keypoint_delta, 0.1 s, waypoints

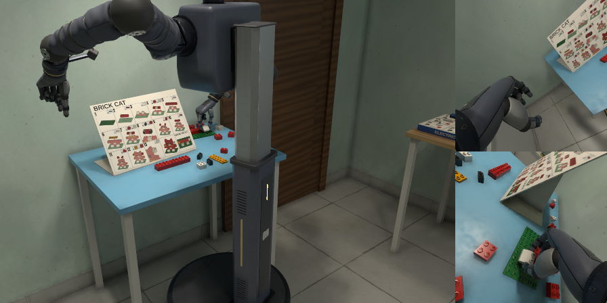R -120 676 1939, 0 100 0, -86 0 -51, 15, tips 15 26 124, 15 67 125, 6 45 63, -10 43 56, -22 42 51. L -499 349 1162, 0 100 0, 58 0 -81, 31, tips 15 -15 124, 15 -78 125, 6 -43 74, -10 -40 66, -21 -40 59. Base. Camera 722, 0 39 92, 100 1 0

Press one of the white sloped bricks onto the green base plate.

R501509500487500495509500509t502524493i504476492m500500500r500501499l501499501 L500501499498500504503500497t500500500i500500500m500500500r500500500l500500500 B500500500
